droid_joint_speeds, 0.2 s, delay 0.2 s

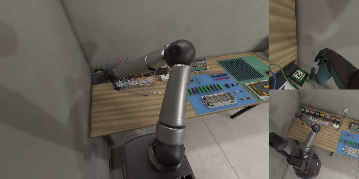R joints 18 47 54 102 -42 0 -78, 596 292 188, 80 14 -58, -28 94 -17, 12, tips 17 28 106, 17 66 108, 7 44 74, -10 40 66, -21 39 59. Torso joints 681. Base. Camera 16 140 760, 60 -12 -79, -19 -98 0

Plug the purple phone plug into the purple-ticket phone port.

[0.42, 0.21, 0.41, 0.03, 0.27, 0.95, -0.49, 0.88, 0.000, 0.000, 0.000, 0.000, 0.000, 0.000, 0.000, 0.000, 0.000, 0.000, 0.000, 0.000, 0.000, 0.000, 0.000, 0.000, 0.000, 0.000, 0.00]
